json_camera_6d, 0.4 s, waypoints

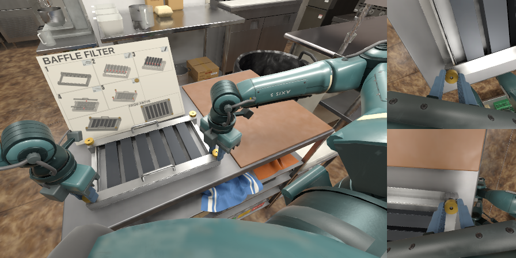R 70 75 535, 0 69 72, 65 55 -53, 24. L -268 168 436, 1 69 72, 98 13 -13, 25. Base. Head -30 46. Camera 491, 0 -69 -72
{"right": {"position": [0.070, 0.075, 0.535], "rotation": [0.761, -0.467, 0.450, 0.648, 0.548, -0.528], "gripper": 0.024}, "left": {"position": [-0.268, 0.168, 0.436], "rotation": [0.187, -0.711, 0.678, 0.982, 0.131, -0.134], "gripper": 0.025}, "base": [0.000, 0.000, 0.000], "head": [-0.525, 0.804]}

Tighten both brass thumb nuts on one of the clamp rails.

{"right": {"position": [0.070, 0.075, 0.536], "rotation": [0.513, -0.618, 0.596, 0.858, 0.369, -0.356], "gripper": 0.034}, "left": {"position": [-0.268, 0.170, 0.437], "rotation": [-0.130, -0.710, 0.692, 0.991, -0.097, 0.087], "gripper": 0.035}, "base": [0.000, 0.000, 0.000], "head": [-0.524, 0.804]}
